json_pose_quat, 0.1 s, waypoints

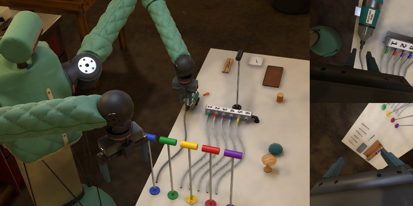R 815 22 1329, 0 0 -100, 0 100 0, 110. L 279 629 890, 0 0 -100, 82 57 0, 30. Camera 1542 -306 2196, -66 40 -64, 57 82 -8
{"right": {"position": [0.815, 0.022, 1.329], "rotation": [0.001, 0.000, -1.000, 0.001], "gripper": 0.110}, "left": {"position": [0.279, 0.629, 0.890], "rotation": [0.001, -0.463, -0.886, 0.000], "gripper": 0.030}}

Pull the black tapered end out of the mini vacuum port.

{"right": {"position": [0.816, 0.022, 1.329], "rotation": [0.000, 0.000, -1.000, 0.000]}, "left": {"position": [0.279, 0.629, 0.880], "rotation": [0.000, -0.464, -0.886, -0.002]}}
